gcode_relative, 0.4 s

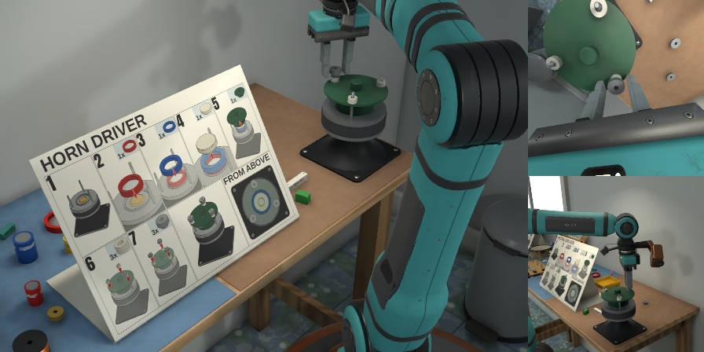R 425 -179 180, 0 0 -100, 33 94 0, 34. Base. Camera -501 712 818, 65 -50 -58, -61 -79 0

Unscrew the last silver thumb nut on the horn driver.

G91 G1 X-0.7 Y-0.4 Z0.1 A0.2 B-0.1 C-47.6 S33.6
